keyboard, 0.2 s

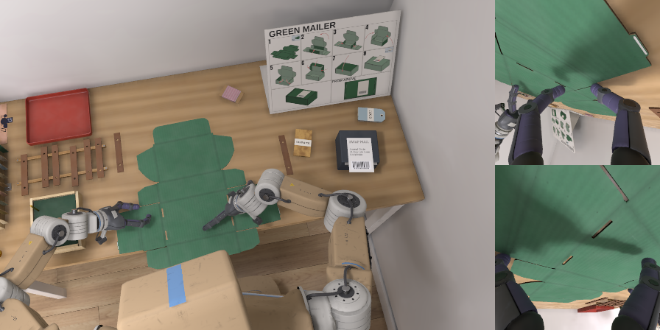R -62 1434 395, -34 92 19, -67 -9 -74, 126, tips 0 -102 126, 0 102 129. L -325 1414 367, 57 74 35, -74 28 62, 40, tips 0 29 147, 0 -28 146. Base. Camera 1438, 0 94 35, 100 0 0

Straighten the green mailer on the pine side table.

R> d7 s20 L> d7 s23 x1
